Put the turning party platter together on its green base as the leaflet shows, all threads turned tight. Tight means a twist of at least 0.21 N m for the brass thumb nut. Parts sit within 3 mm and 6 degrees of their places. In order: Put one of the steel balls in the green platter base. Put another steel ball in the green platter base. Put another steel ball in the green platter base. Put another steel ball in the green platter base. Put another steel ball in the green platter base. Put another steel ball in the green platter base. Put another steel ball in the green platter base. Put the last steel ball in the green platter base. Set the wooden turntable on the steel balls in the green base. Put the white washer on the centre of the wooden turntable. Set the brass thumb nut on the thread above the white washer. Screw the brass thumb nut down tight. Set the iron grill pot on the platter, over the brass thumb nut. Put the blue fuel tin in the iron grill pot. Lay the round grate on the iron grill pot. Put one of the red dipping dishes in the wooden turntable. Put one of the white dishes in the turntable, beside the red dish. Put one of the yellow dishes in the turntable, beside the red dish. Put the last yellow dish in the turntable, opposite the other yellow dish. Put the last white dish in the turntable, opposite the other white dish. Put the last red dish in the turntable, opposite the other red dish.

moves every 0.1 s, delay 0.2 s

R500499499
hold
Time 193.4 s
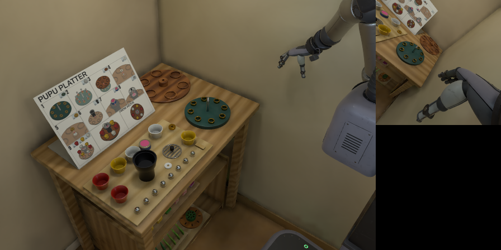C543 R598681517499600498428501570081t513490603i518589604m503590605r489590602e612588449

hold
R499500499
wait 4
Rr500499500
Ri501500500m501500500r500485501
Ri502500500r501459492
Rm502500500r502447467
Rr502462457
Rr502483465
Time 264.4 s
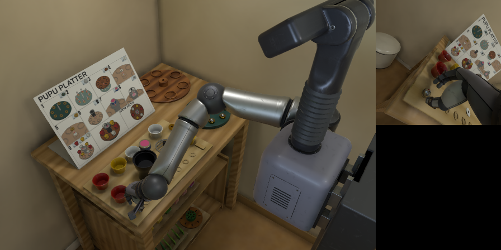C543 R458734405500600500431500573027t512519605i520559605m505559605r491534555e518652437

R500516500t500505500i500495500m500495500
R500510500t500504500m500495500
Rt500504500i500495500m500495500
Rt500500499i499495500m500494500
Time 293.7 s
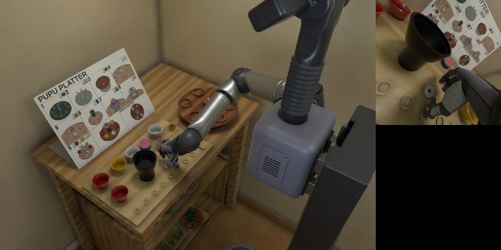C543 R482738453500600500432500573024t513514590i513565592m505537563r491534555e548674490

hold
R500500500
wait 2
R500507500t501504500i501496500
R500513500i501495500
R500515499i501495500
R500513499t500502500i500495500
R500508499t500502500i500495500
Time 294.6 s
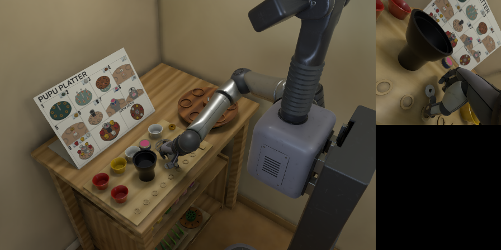C543 R482740453500600500432500573019t514517590i514561592m505537563r491534555e548675489

Rt500503500i500495500
Rt500503500i500495500
Rt500503500i500495500
Rt500500499i500498499
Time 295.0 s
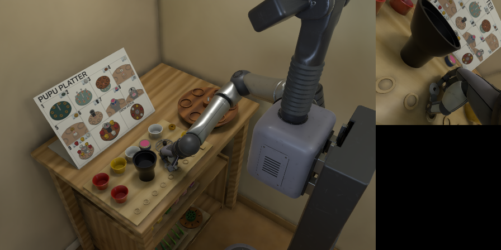C543 R482743453500600500432500573013t514520591i514555592m505537563r491534555e548676489

Rt500503499i501496498m500500498r500500498
Rm500500497
Rt501505499i501496499r500500497
Rt500504498m500500497
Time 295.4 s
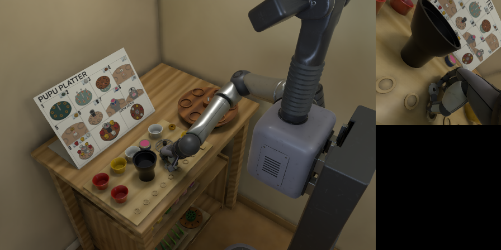C543 R482743453500600500432500573013t514520591i515554592m505537562r491534554e548676489

Rm500500497r500500498
Rr500500498
Rm500500497r500500498
hold
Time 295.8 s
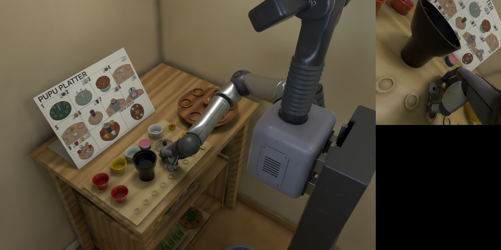C543 R482743453500600500432500573012t515521591i515555592m505537558r491534552e548676489

R500498499m500500498r500501498
R500495499
R500491499
R500487500e503497503
R502481504
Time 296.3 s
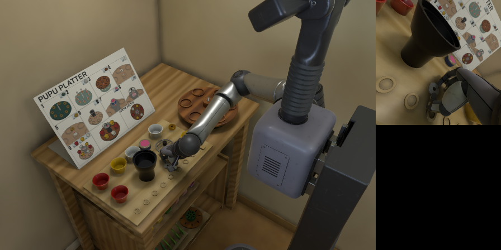C543 R482742453500600500432500573012t515522591i515555593m505537555r491535549e548675489

R505476510
R513474526
R521475541
R529478554e555477528
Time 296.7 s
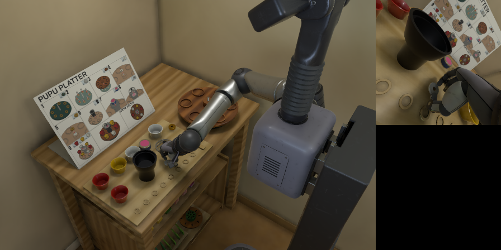C543 R484736456500600500432500573012t515522591i515555593m505537555r491535549e551672492

R534480561e563477525
R535482565e568478520
R535482566e568477514
R536483567e569478508
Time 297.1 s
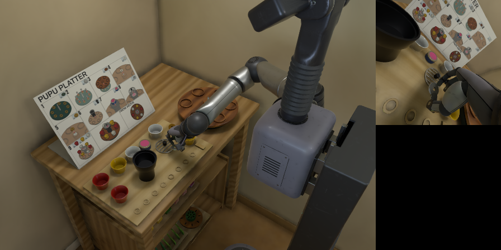C543 R493729474500600500431500573011t515522591i515555593m505537555r491535549e569665500

R536483566e566481502
R536484567t500502499i501494497m500501499r500501499
R535483567
R535483567
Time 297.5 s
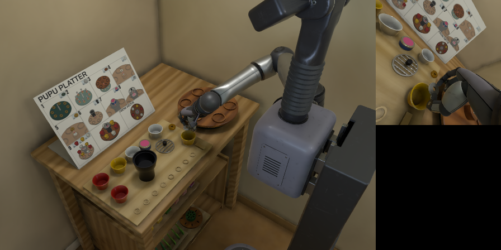C543 R503725492500600500431500573012t515522591i515555593m505537555r491535549e589659502

R535483566
R534485564
R532487560
R526494548
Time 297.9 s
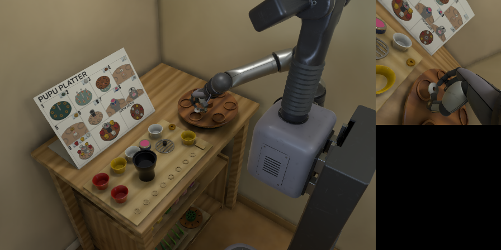C543 R514720513500600500431500573012t515522591i515555592m505538554r491536548e604654499

R518501535
R511504520
hold
hold
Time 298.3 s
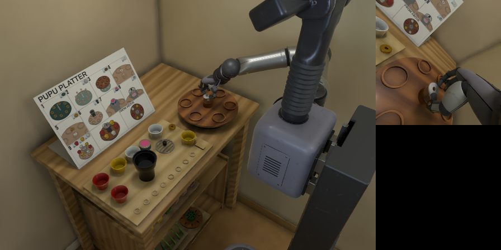C543 R522719527500600500432500573012t515522591i515555592m505538554r491536548e609653497

hold
hold
R499500499
R499500500
R499501501501500500500
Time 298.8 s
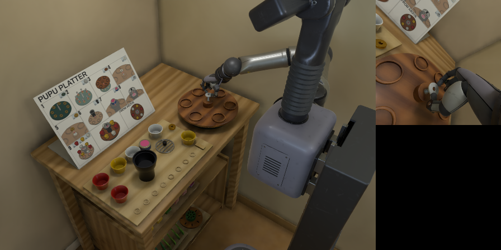C543 R523719529500600500432500573012t515522591i515555592m505538554r491536548e609653496

R499502501
R500503501
R500504500
R500504500
R500504499
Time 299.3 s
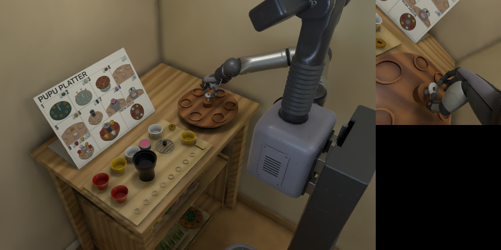C543 R523720530500600501432499573012t515522591i515555592m505538554r491536548e609653497

R500504499
R499504499
R499503499
R499502499
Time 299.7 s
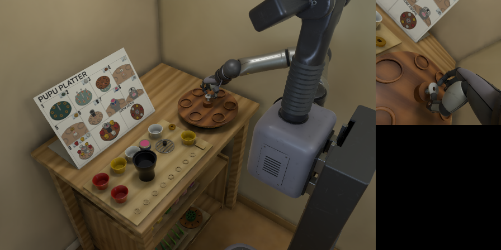C543 R523722530500600501432499573012t515522591i515555592m505538554r491536548e609654497

R500502499
R500502499
R500502499
R500503499
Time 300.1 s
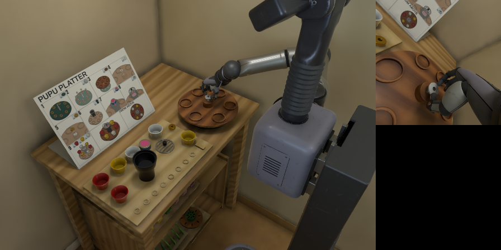C543 R523723530500600501432499573012t515522591i515555592m505538554r491536548e608654497

R500505499
R500506499
R499507499
R499507499
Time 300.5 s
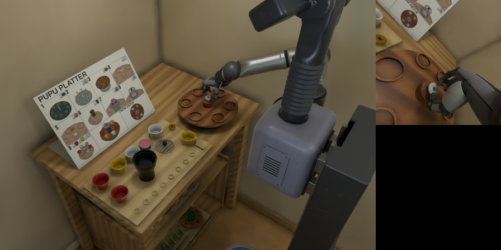C543 R523724530500600501432499573012t515522591i515555592m505538554r491536548e608654497

R499506499
hold
hold
hold
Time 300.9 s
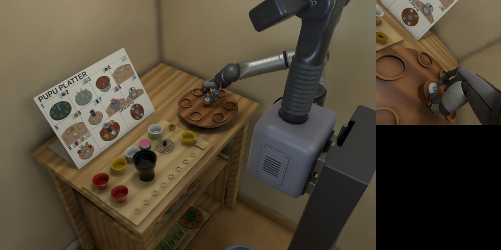C543 R523726530500600501432499573012t515522591i515555592m505538554r491536548e607654497

Ri500496498
Rt500501500i500499500
Rt500499500i500501500
Rt500497500i500502500
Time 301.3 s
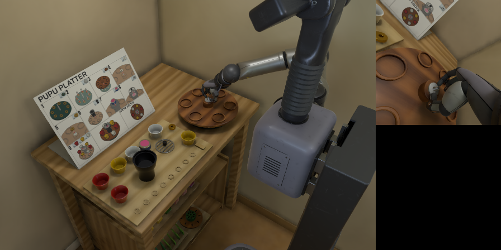C543 R523726530500600501432499573012t515522591i515555592m505538554r491536548e607654497

Rt500496501i500504500
R500500499t499495500i499506500
Ri499506500m500499504r500499503
Rt499498499m500500505r500498505
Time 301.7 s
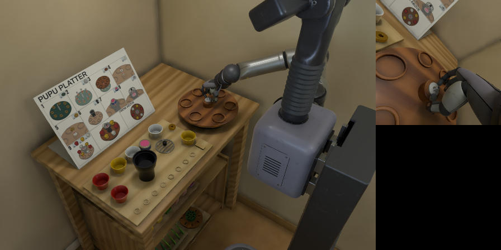C543 R523727530500600501432499573017t515519592i515558592m505538554r491536548e607655497

Rm500500505r500498506
Rm500500504
Rm500499503r500500503
R499495499i500500499
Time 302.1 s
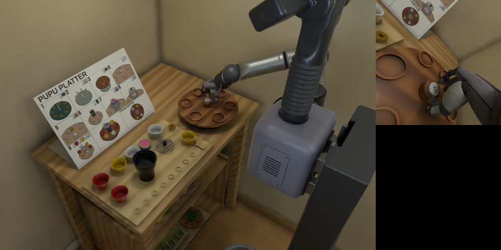C543 R523727530500600501432499573022t514516591i514563592m505537560r491534554e607655497

R499491499
R499484499m500500501
R500480499
R500478499
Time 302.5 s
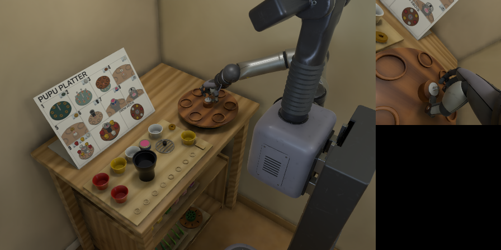C543 R523725530500600501432499573021t514516591i514563591m505536562r491534555e608654497

R500479499
R500485499
R500491499
hold
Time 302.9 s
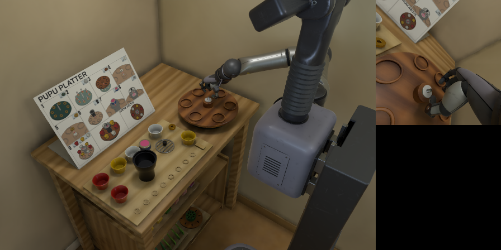C543 R523719530500600501432499573021t514516591i514563591m505537562r491534555e610653496

hold
hold
hold
Rt500499503i499503505
Rt500492510i498511511
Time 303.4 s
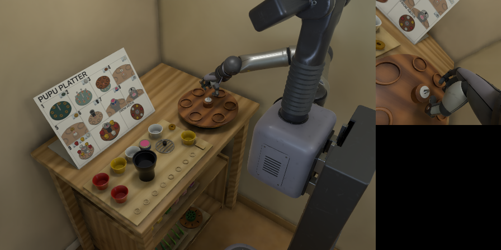C543 R523718530500600501432499573021t514516591i514563591m505537562r491534555e610653496

Rt501482513i499520512
Rt499477509i500522507
Rt500482504i501514502
Rt499491500
Rt499496499
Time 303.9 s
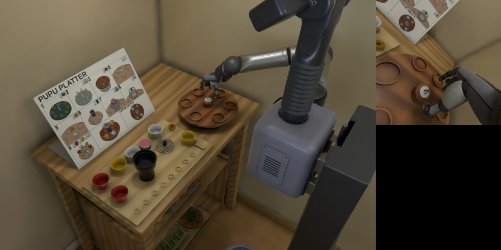C543 R523718530500600501432499573053t513496604i512587604m505537562r491534555e610653496

hold
R498499498t500507501i500496501
R491501493t500516501i500489501
R481503487500499500500i500489501
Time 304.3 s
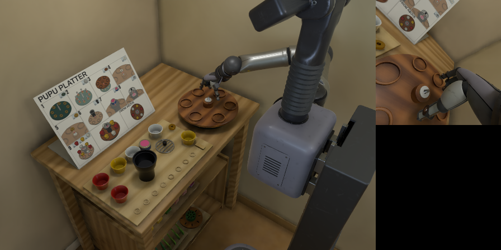C543 R523718530500600501432499573060t512490603i513588604m505537562r491534555e610653496

R469506478500498500500t500512500i500487500e477506508
R458508470500497500500i500489500
R449510463500497500500t500505500i500495500
R444511460500496500500
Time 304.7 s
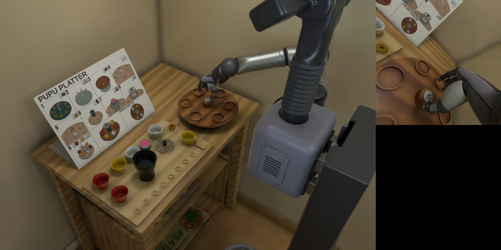C543 R515719525500600501430499572034t513508604i513572605m505537562r491534555e604654499

R441512458499496500500t500507500i500497500m500500499r500500499
R441513457499496500500t500501500i500497500m500500501r501500500
R446518460500496500500t500502500i500496500m500500499r500500499e444514501
R453523465t500498500i500499500m500500501r500500501
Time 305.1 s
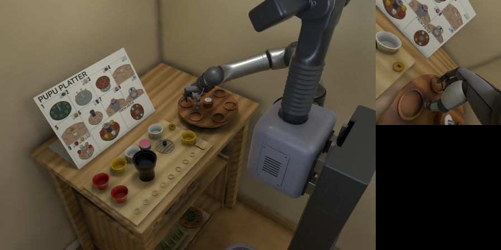C543 R500723514500600500428500569028t513512604i513569605m505537562r491534555e587656502

R467527475500498500500
R480526484i500501500
R491519492
hold
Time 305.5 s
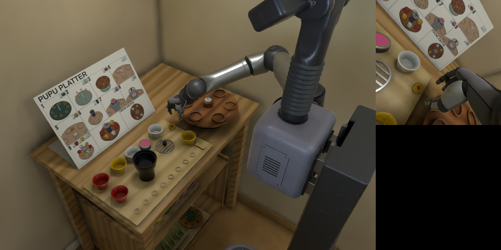C543 R486730504501600500426500567028t512511604i513567605m505537563r492534556e573661501

R499504498
hold
hold
hold
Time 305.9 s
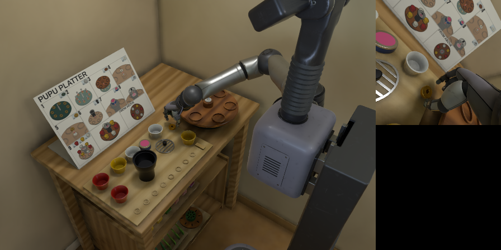C543 R485734503500600500426500567028t512511604i513568605m505537563r492534556e572662501

R500507499t500504500i500496500
R500515499t500505500i500495500
R500518498t500505500i500495500
R500516499t500504500i500495500
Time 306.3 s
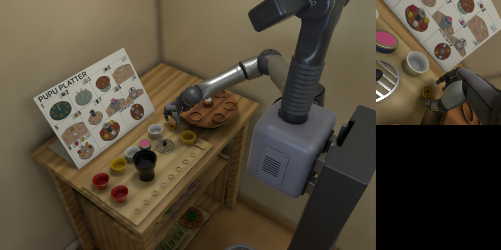C543 R484735503500600500426500567025t512513605i513565605m505537563r492534556e571663501

R500510499t500504500i500495500
Rt500504500i500495500
Rt500504500i500495500
Rt500504500i500495500
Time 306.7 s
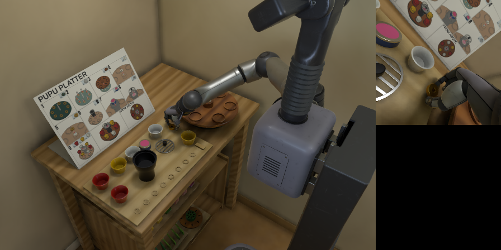C543 R484740503500600500426500567017t513518605i513559605m505537563r492534556e570665500

Rt500502500i500497500
Rt500505499i500495499m500500499r500500499
Rt501510497i501490497m500500497r500500497
Rt501515496i502486495
Rm500500497
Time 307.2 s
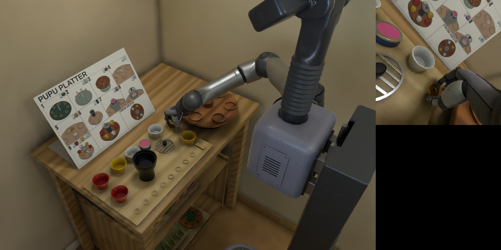C543 R484740503500600500426500567014t513520604i513556605m505537562r492534555e570665500

Rt501515496i502486496m500500497r500500498
Rr500500498
Rm500500497r500500498
R500497499
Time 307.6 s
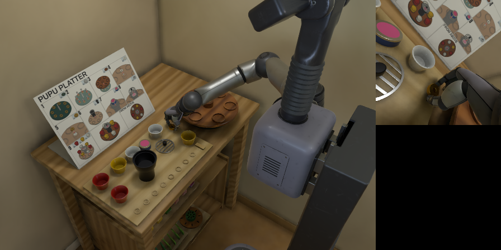C543 R484740503500600500426500567013t513521604i513556605m505537558r492534552e570665500

R500490499m500500497r500500498
R501479500e509492503
R507466504500498500500e518486505
R514456509500497500500m500501498r500501498e527481506
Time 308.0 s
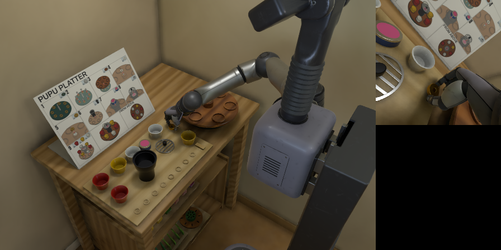C543 R485738503500600500426500567013t513521604i513556605m505537555r492534550e571664500

R526453518500495500500e541477506
R537456524500494500500e550479503
R546464530500493500500
R551472534500493500500r500501499
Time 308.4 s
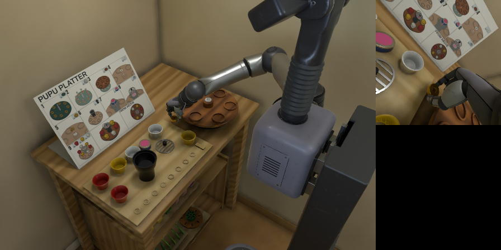C543 R489726507500600500423500564013t513521604i513556605m505538553r492535548e581658502

R554479536500493500500
R554483536500493500500
R552486535500493500500
R548490532500494500500
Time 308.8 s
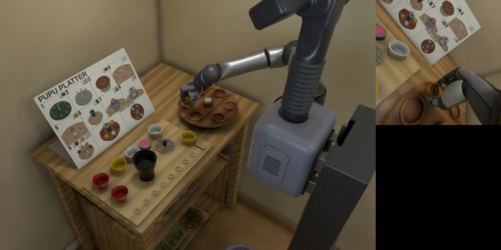C543 R505718517500600500419500558013t513521604i513556605m505538553r492536547e599653500

R539496526
R528502519
R516504511
R507502505500499500500
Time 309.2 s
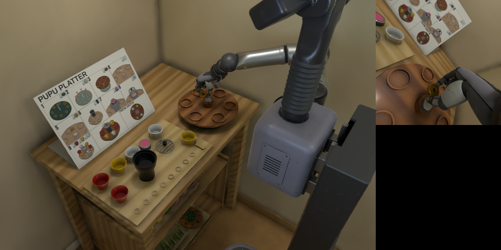C543 R519715527500600500416500554013t513521604i513556605m505538553r492536547e610652496

hold
hold
hold
R500499499
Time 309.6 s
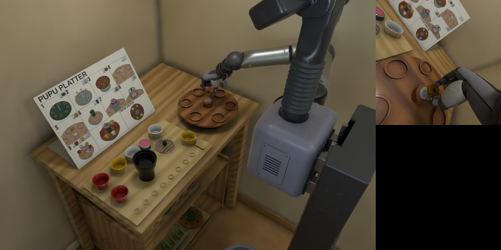C543 R522716529500600500415500553013t513521604i513556605m505538553r492536547e611652496

hold
R500500499500500501500
R500501499500500502500
R500503499
R500505499
R500506499
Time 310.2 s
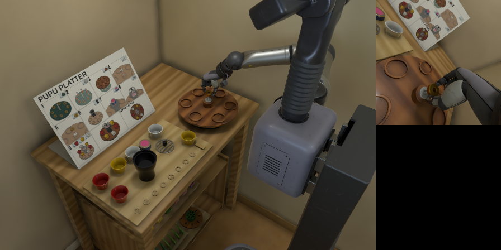C543 R522716529499600499415499553013t513521604i513556605m505538553r492536547e611652496

R499507498
R499507498
R499507498
R500507499
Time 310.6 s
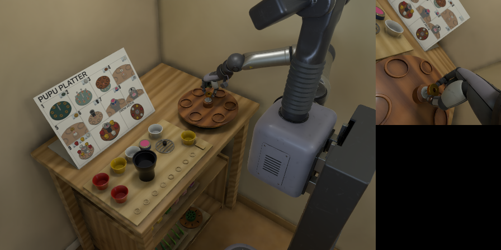C543 R522719529498600500415499553013t513521604i513556605m505538553r492536547e611652496

R500507499
hold
hold
R500501499
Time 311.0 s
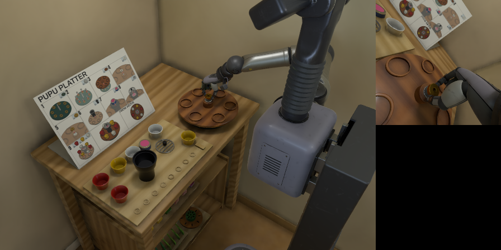C543 R522721529498600499415499553013t513521604i513556605m505538553r492536547e610653496

hold
Rt500513497
R500499499
hold
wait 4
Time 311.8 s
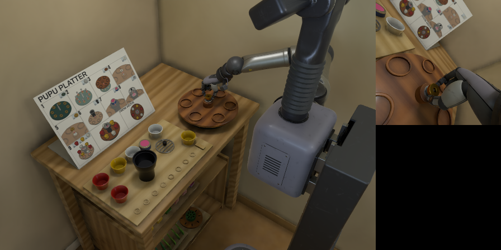C543 R522721529498600499415499553014t512521604i512557605m505538553r492536547e610653496

Rt501509498i502489497
Rt500503499i500497499
Rt500499500i500501500
Rt500498500i500502500
Rt500497500i500503500
Rt500495500i500505500
Rt500488500i500513500m500499504r500499504
Rt500480500i500519500m500500505r500498505
Ri500517500m500500505r500498506
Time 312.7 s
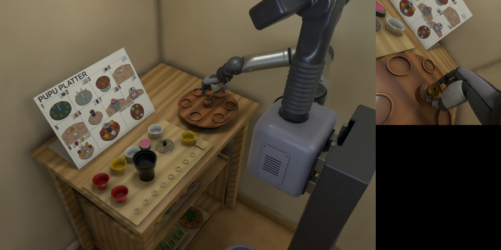C543 R522721529498600499415499553027t512512604i512567606m505537555r492535549e610653496

Rm500500505r500499505
Rm500499504
Rm500499503
R501500498m500500502r500500501
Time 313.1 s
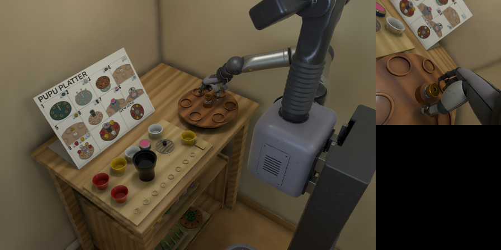C543 R522721529498600499415499553048t512498604i512581606m505537560r492534554e610653496

R508500494
R516500491
R522500494
R525500499
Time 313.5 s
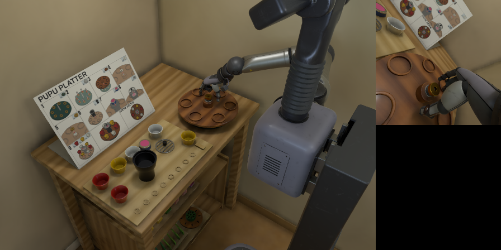C543 R525721528498600500415499553048t512498604i512581606m505537562r492534555e612653495

R525500499
R524500496
R519500488i500499500
R514500482i501496500
